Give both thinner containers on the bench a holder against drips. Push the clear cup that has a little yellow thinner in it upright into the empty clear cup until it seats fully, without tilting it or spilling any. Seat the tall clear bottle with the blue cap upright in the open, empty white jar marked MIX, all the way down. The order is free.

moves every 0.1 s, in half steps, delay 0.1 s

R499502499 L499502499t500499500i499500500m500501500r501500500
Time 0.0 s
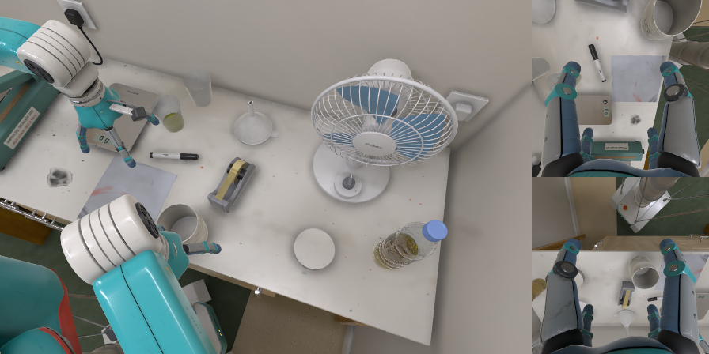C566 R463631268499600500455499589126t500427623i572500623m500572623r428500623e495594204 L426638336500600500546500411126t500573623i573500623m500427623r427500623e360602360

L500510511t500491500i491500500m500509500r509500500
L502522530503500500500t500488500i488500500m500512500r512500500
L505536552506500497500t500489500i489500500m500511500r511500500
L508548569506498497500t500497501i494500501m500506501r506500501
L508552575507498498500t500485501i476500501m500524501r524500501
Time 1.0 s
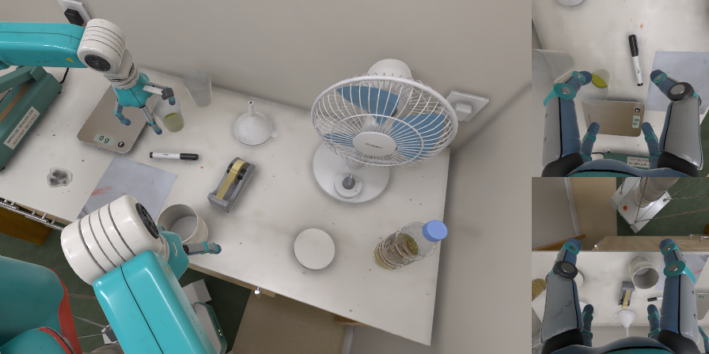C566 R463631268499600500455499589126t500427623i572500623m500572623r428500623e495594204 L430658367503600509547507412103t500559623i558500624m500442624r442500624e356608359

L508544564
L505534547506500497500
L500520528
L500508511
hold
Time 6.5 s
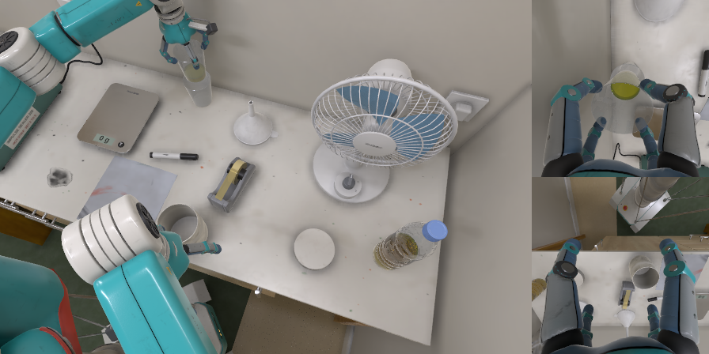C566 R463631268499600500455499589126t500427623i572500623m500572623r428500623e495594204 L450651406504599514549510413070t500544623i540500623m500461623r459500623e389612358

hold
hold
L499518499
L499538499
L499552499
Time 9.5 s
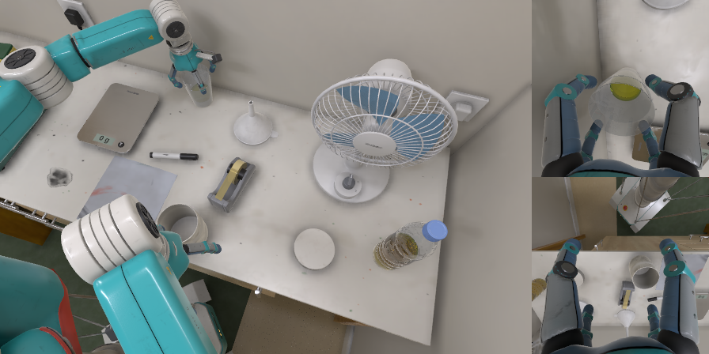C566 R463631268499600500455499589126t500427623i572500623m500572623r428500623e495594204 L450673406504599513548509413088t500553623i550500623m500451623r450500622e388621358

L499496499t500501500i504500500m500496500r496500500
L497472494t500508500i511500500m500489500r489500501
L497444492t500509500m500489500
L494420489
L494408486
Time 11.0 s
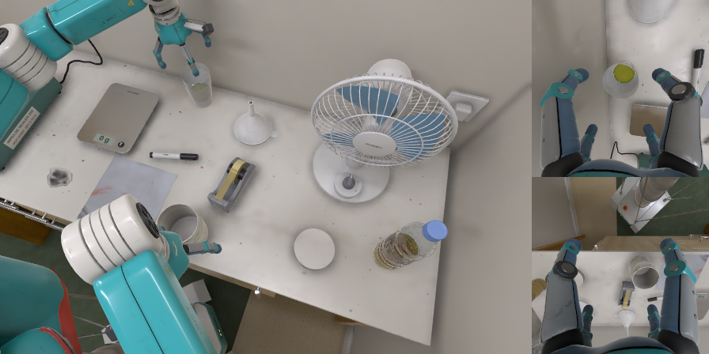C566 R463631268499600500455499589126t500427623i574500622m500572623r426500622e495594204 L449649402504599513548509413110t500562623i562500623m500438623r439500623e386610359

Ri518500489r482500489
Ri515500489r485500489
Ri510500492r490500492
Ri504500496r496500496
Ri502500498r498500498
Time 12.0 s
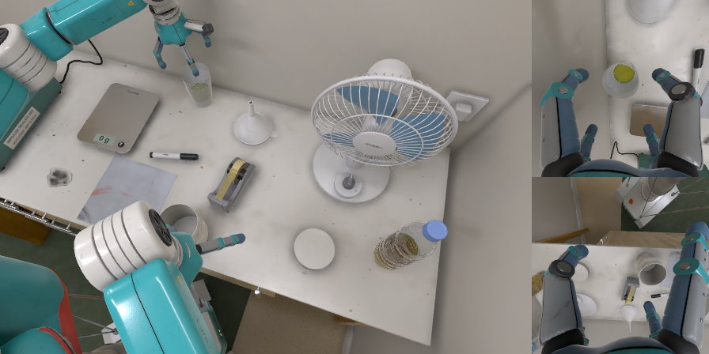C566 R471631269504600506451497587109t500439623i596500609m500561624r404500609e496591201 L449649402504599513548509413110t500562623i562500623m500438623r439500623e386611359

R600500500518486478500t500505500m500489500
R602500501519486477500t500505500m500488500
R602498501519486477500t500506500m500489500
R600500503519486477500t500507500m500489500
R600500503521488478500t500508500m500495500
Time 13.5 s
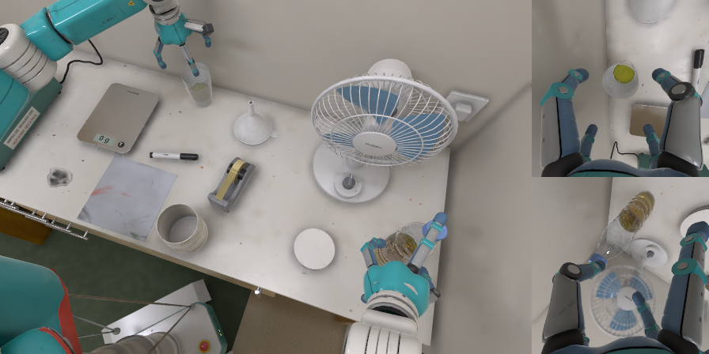C566 R556629272544564563419498559059t500463624i596500609m500535623r404500609e510606170 L449649402504599513548509413110t500562623i562500623m500438623r439500623e386611359

R554502502511492489500
R525500500506496491500i502500498r498500498
R507500498
hold
hold
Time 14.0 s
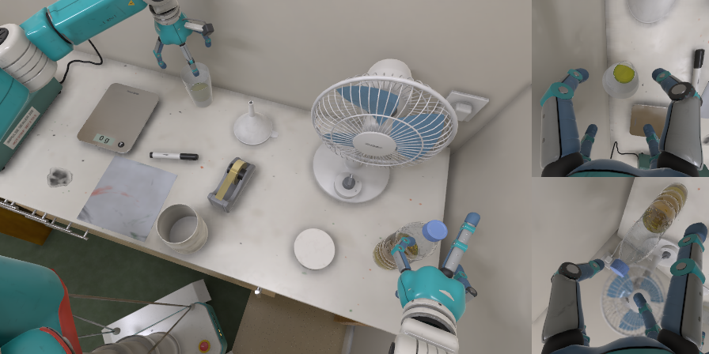C566 R567629273546556569417500555061t500462623i595500610m500537623r405500610e510609171 L449649402504599513548509413110t500562623i562500623m500438623r439500623e386611359

hold
hold
R496500499
R493500499
hold
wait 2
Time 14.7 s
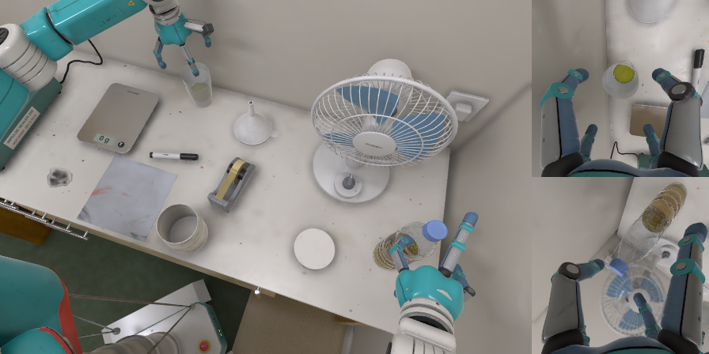C566 R566629273546556569417500555061t500462623i595500610m500537623r405500610e510609171 L449649402504599513548509413110t500562623i562500623m500438623r439500623e386611359

R507510515501500501500t500502500i501500499m500498500r499500499
R518520534t500509498m500487497
R519526544t500504500i502500498m500497500
R519526541t500508498i501500499m500489498
R515520531500500500500t500499500i503500497m500502501r497500497
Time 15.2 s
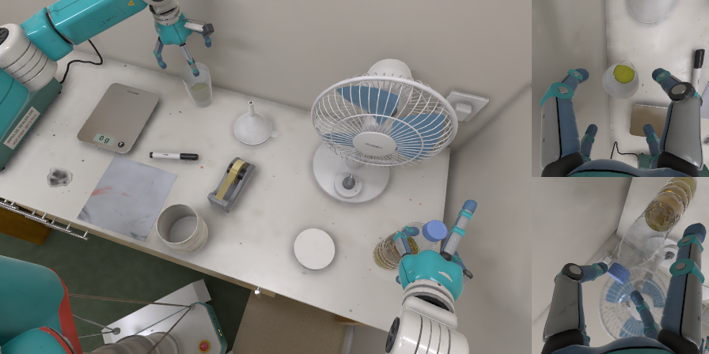C566 R570633280545556569417499555049t500468623i594500610m500531622r406500610e508611179 L449649403504599513548509413110t500562623i562500623m500438623r439500623e386611359

R507512518t500499501
R503506508t500497501
Ri502500498
hold
Rt500504500m500497500r498500498
Rt500512500m500489500
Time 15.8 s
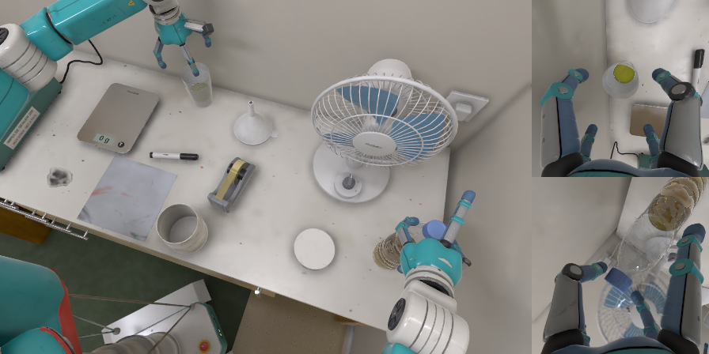C566 R572635284545556569417499555051t500467623i594500611m500532623r406500610e505612188 L449649402504599513548509413110t500562623i562500623m500438623r439500623e386611359

Rt500512500m500489500
Rt500512500m500488500
Rt500501498m500497498r498500498
Rt500509494i501500499m500486492r500500499
Rt500519488i498500501m500473482r502500502
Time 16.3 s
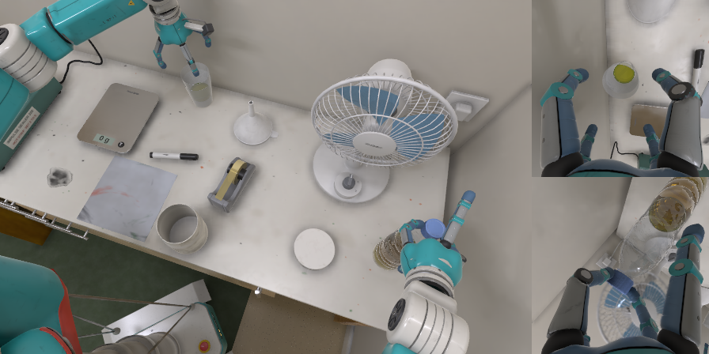C566 R572635284546556569417500555030t500479624i593500611m500522623r406500611e505612188 L449649402504599513548509413110t500562623i562500623m500438623r439500623e386611359

Rt500524485i496500503m500468478r504500503
Ri495500504r504500503
Rt500524485i497500502m500468479r505500503
Ri498500501r506500504
Rr506500504
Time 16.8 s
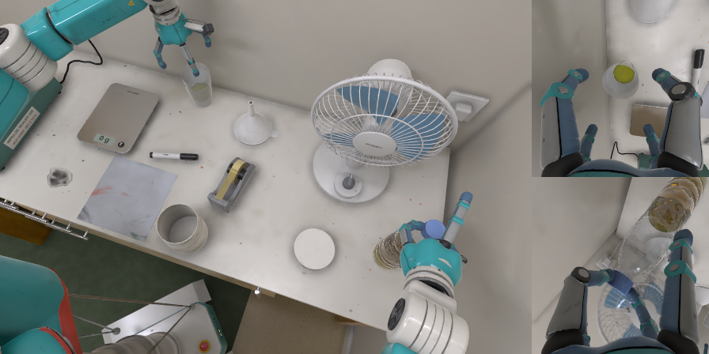C566 R572636284546556569417500555026t500480621i586500617m500519621r412500615e505612188 L449649402504599513548509413110t500562623i562500623m500438623r439500623e386611359

Ri497500502m500468478r506500503
Ri495500503
Rr503500502
R497498497i497500501r505500502
Rt500524486i498500501
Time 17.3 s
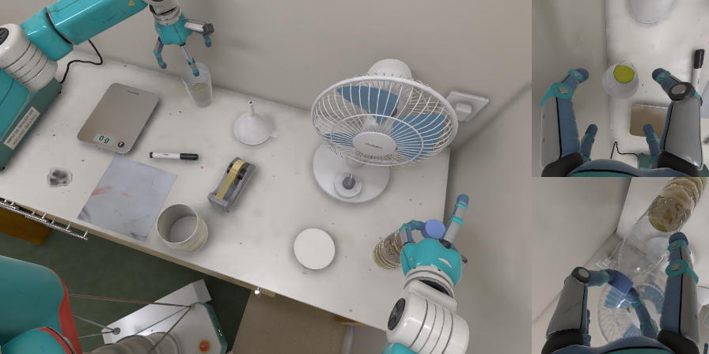C566 R572636284545556569417499555026t500480621i582500619m500519621r420500620e505612188 L449649402504599513548509413110t500562623i562500623m500438623r439500623e386611359

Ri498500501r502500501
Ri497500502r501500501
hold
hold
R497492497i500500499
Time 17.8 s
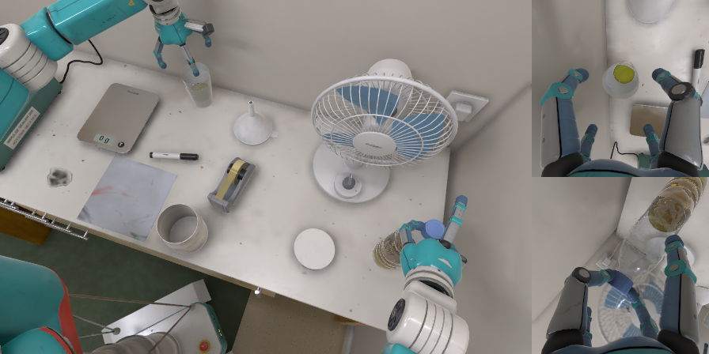C566 R572636284545556569417500555026t500481621i578500621m500520621r423500622e505612188 L449649402504599513548509413110t500562623i562500623m500438623r439500623e386611359

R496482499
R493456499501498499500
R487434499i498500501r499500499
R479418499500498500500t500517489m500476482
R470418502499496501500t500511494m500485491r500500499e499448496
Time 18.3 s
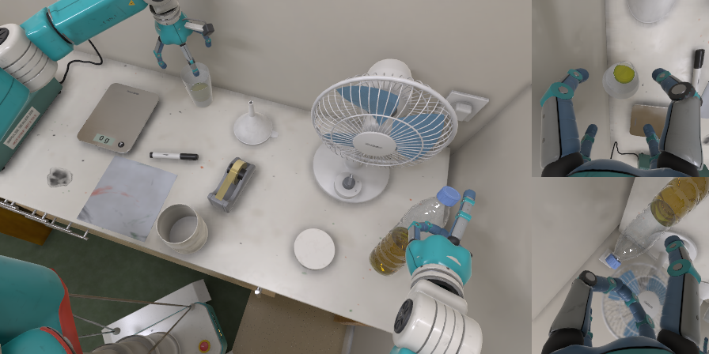C566 R571627284545555570416500555000t500495614i577500621m500502612r424500622e506608187 L449649402504599513548509413110t500562623i562500623m500438623r439500623e386611359

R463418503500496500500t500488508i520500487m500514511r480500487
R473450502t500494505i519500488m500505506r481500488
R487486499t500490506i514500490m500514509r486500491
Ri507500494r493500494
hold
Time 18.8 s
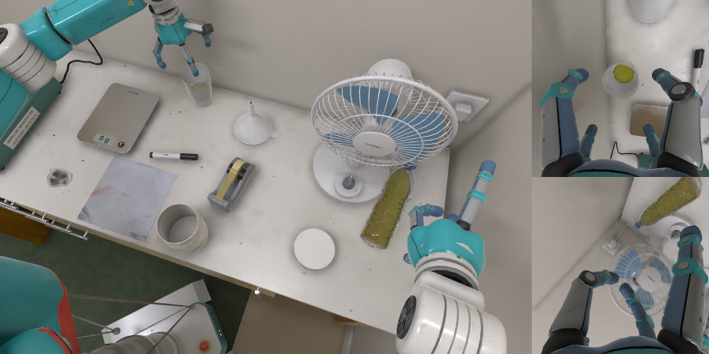C566 R564611284544556571415500553009t500487621i592500612m500509620r407500611e506599186 L449649402504599513548509413110t500562623i562500623m500438623r439500623e386610359

hold
Rr499500499
Rm500501500
hold
Rt500497501i499500501m500503501r501500501
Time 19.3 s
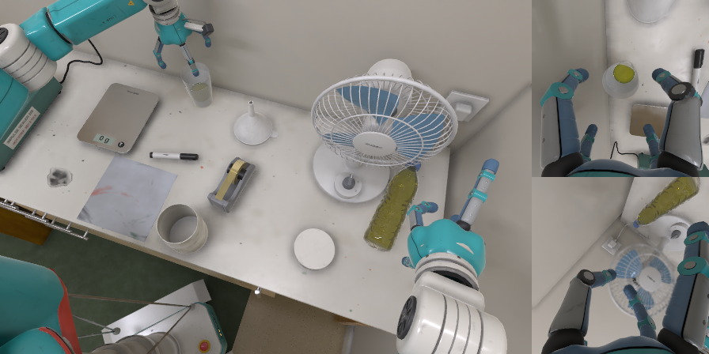C566 R565611284544556571415499553020t500483623i596500609m500516623r404500608e506599185 L449649402504599513548509413110t500562623i562500623m500438623r439500623e386610359

Rt500484504i494500505m500516504r506500505
Rt500465505i486500511m500536505r515500511
Rt500455501i480500513m500548500r520500513
Rt500460495i482500510m500542495r518500510
Rt500475494m500526494
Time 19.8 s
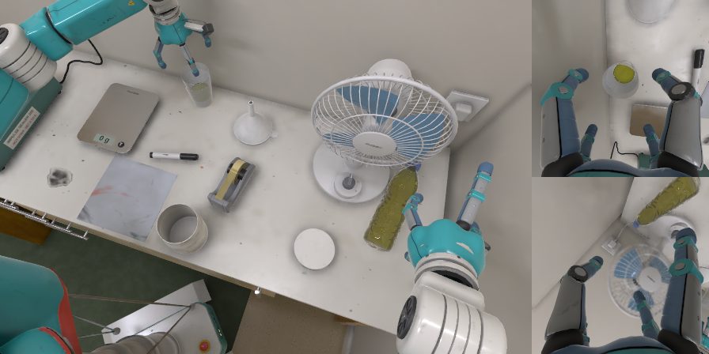C566 R565611284543556571415499553097t500444628i581500619m500555628r419500619e506599185 L449649402504599513548509413110t500562623i562500623m500438623r439500623e386610359

hold
Ri498500501
Rt500499500
Rt500501500
R499504499
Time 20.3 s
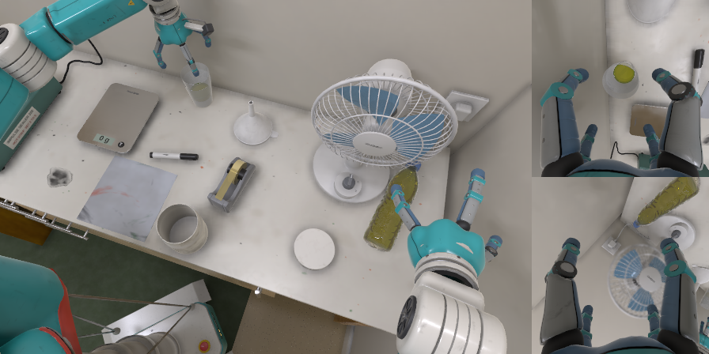C566 R565611284543556571415499553126t500426623i573500623m500572623r427500623e506599185 L449649402504599513548509413110t500562623i562500623m500438623r439500623e386610359

R499510499e500518503 L499500499e503504500
R499516499e501530504 Le501510501
R499520499e500532503 Le503510500
R499520499e501530501 L499498499e503510500
R496526499e501534501 Le504514499
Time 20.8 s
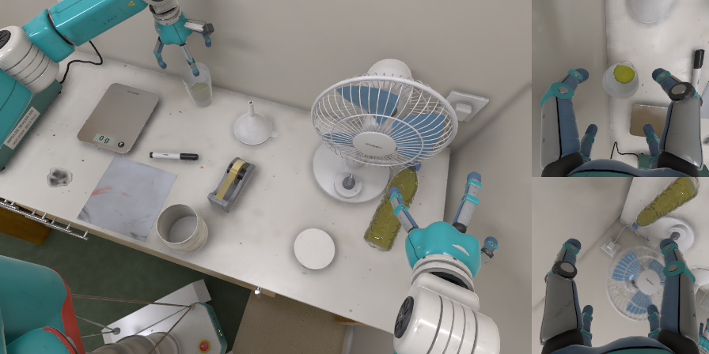C566 R565614284543556571415499553126t500428623i573500623m500572623r427500623e506604186 L449649402504599513548509413110t500562623i562500623m500438623r439500623e386612359

R496528499e501536501 Le506516500
R497536500e503542503 Le506518500
R500536500e503544503 Le507518498
R499538499e503546503 Le507518498
R497542497e504550501 Le510522498
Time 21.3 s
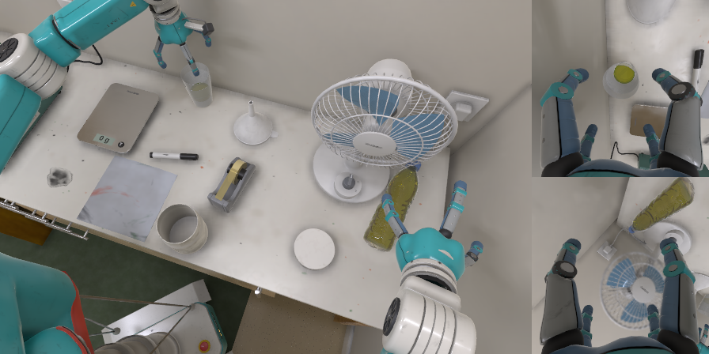C566 R565622284543556571415499553126t500428623i573500623m500572623r427500623e506614187 L449649402504599513548509413110t500562623i562500623m500438623r438500623e387616359

R497542500e504550501 L497498500e511522497
R499544499e504550501 Le511524497
R499544499e504552501 Le511522497
R499544499e504552501 Le514522497
R499546499e504552501 Le514522497
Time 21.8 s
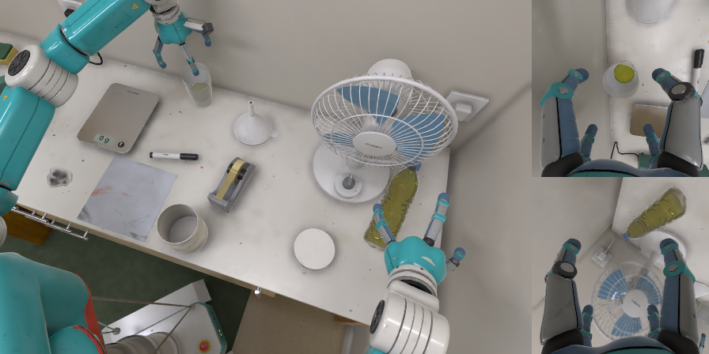C566 R565634284543556571415499553126t500428623i573500623m500572623r427500623e507628187 L449649402505599513548509413110t500562623i562500623m500438623r438500623e390622358

R499544499e506548500 Le511518497
R499544499e506548500 Le513516496
R497544497e506550500 Le515518496
R499540499e506546500 Le514518494
R497534500e504542501 Le514516494
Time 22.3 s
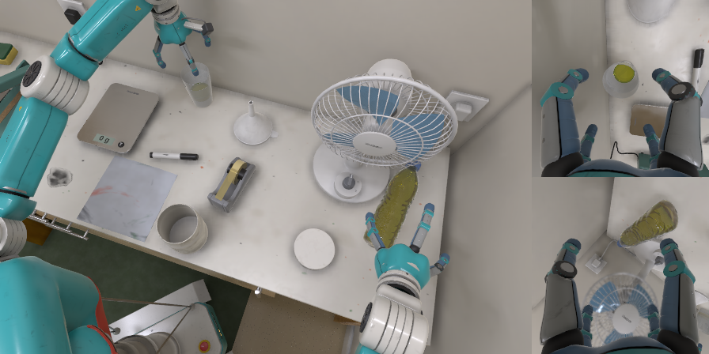C566 R565647284543556571415499553126t500428623i573500623m500572623r427500623e509642187 L449649402504599513548509413110t500562623i562500623m500438623r438500623e394628357

R497532500e504542501 Le514516494
R497530500e506540503 Le517516494
R499528499e504536501 Le515514493
R499522499e504530501 L499502499e510508496
R497518497e503524500 L497502500e504502496
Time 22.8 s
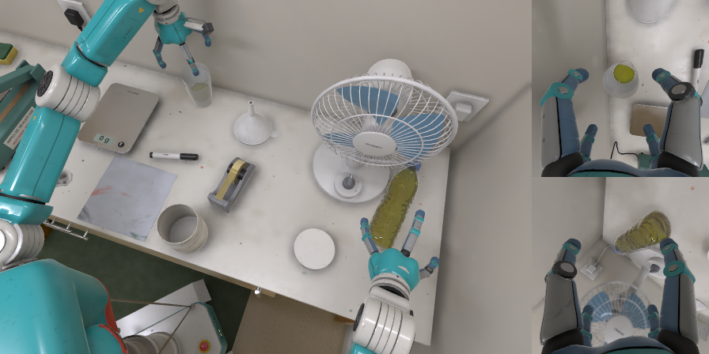C566 R565655284543556571415499553126t500428623i573500623m500572623r427500623e510653187 L449649402505599512548509413110t500562623i562500623m500438623r438500623e398632356

R496516499e503520500 Le503502497
R499512499e501516501
R499508499e501510504
L499502499
hold
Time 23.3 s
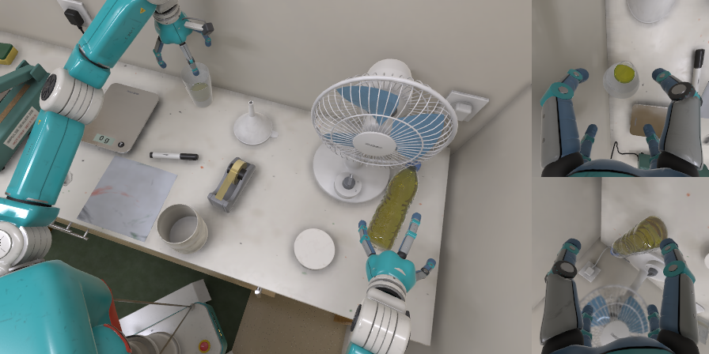C566 R565659284543556571415499553126t500428623i573500623m500572623r427500623e511658187 L449649402504599513548509413110t500562623i562500623m500438623r438500623e399633355

hold
hold
hold
R494508497497496492500t500505500i495500500m500495500r506500500
R493516496497492483500
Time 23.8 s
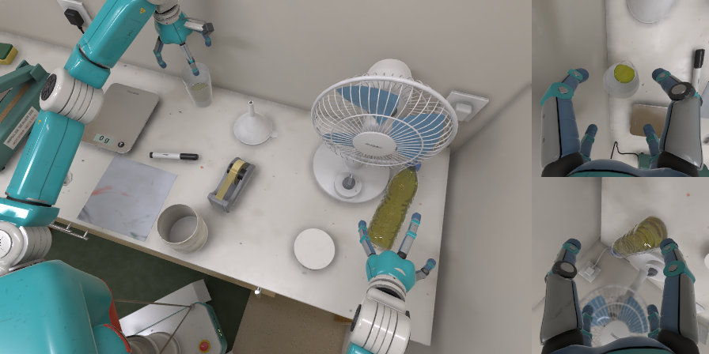C566 R565659284543556571415499553126t500428623i573500623m500572623r427500623e511658187 L449649402504599513548509413110t500562623i562500623m500438623r438500623e399633355

R493524493495490476500t500505500i496500500m500495500r505500500
R489528492494488469500t500504500i496500500m500496500r504500500
R489530492494486466500t500503501i494500502m500494502r507500502
R489532492492486468500t500513503i478500503m500478503r523500503
R490532490492486468500t500501501i496500501m500496501r505500501
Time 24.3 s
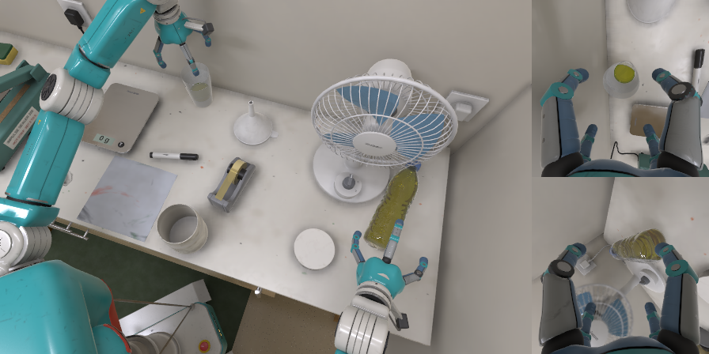C566 R563665283549548573413523543116t500435624i565500624m500565624r435500623e512665181 L449649402504599513548509413110t500562623i562500623m500438623r438500623e399633355

R489532492492486468500t500512501i482500501m500482501r519500501
R489530492494486469500t500494498i510500497m500511497r488500498
R489530492494484469500
R489530492492484468500i513500497
R489530492494486469500
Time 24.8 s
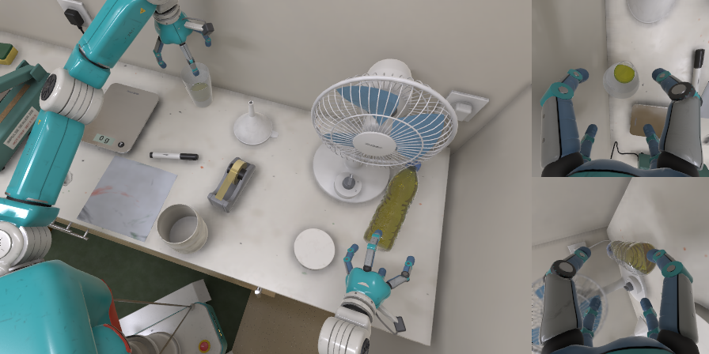C566 R560673281551538577419551529106t500438624i558500625m500558625r442500625e513672173 L449649402504599513548509413110t500562623i562500623m500438623r438500623e399633355

R491524494495490476500
R494518494497492483500
R494508497498496490500
hold
hold
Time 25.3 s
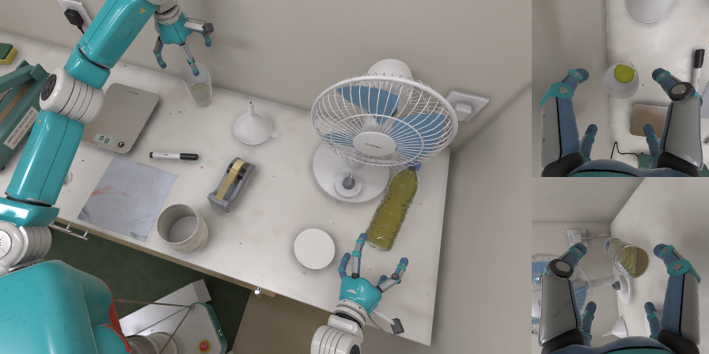C566 R558678279552531580429567520115t500435623i564500623m500564623r436500624e513676168 L449649402504599513548509413110t500562623i562500623m500438623r438500623e399633355

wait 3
R500502500
hold
hold
R499500499
hold
R501502501
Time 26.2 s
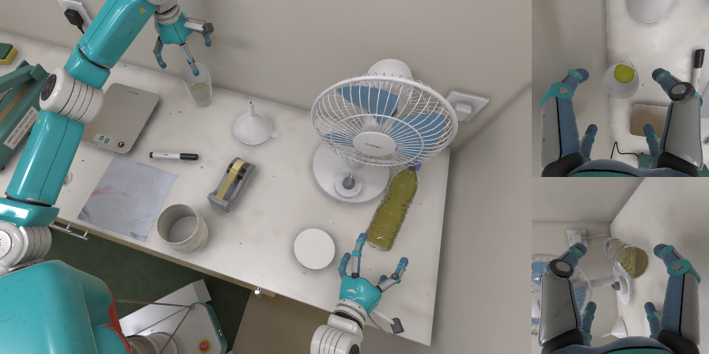C566 R558678280552531580429567520116t500435623i564500623m500564623r435500624e513676168 L449649402504599513548509413110t500562623i562500623m500438623r438500623e399633355

R510506515500496500500
R519512529500492500500
R525512535500492500500
R522512535501494499500
R517510531
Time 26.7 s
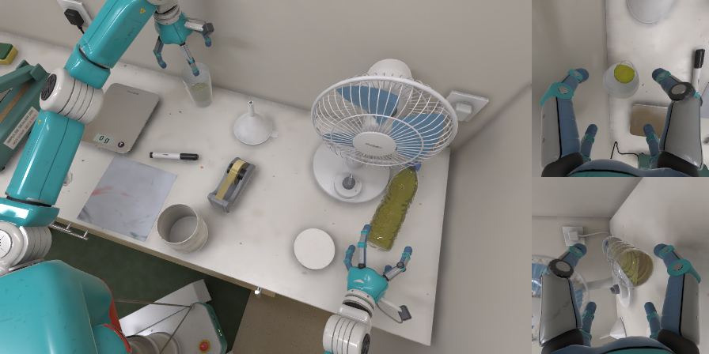C566 R563680286548531582428567517116t500435623i564500623m500564623r435500624e512674174 L449649402504599513548509413110t500562623i562500623m500438623r438500623e399633355

R516512527
R515510525500500500500
R512512525
R512510525
R512510522t500505500i496500500m500496500r503500500
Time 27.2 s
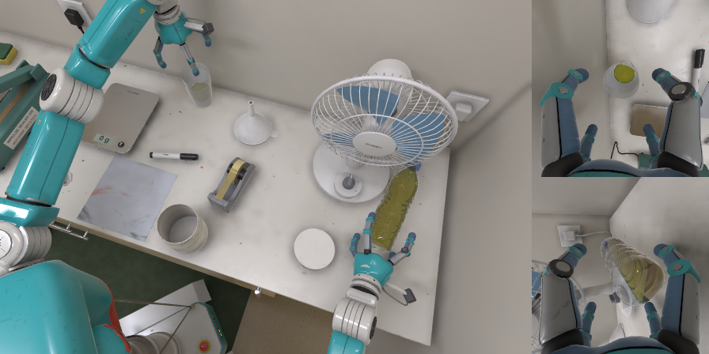C566 R568683294547531583428567516116t500435623i564500623m500564623r435500624e511671184 L449649402504599513548509413110t500562623i562500623m500438623r438500623e399633355

R507506513t500513500i488500500m500488500r511500500
R500506503i488500500m500488500
R499506499i488500500m500488500r510500499
Rt500504499i488500500m500488500r510500499
R499504499t500503500i488500500m500501500r511500500
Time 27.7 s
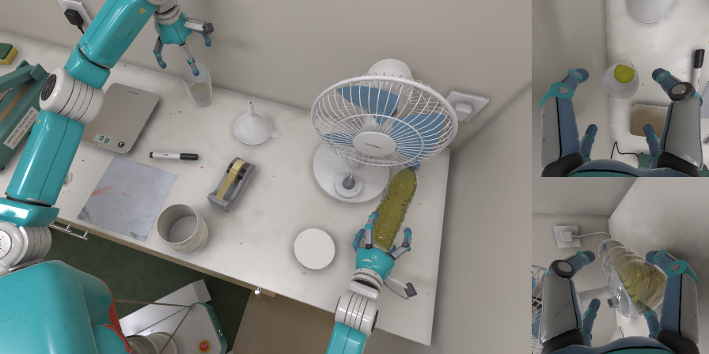C566 R569685296547530583428567517091t500448623i551500623m500552623r447500623e509670188 L449649402504599513548509413110t500562623i562500623m500438623r438500623e399633355

R499504499t500505500i501500500r512500500
R499504499t500507500i502500500r512500500
R497506500t500508500r506500500
R499506499t500508500r505500500
R499506499t500504500i499500500m500498500r501500500
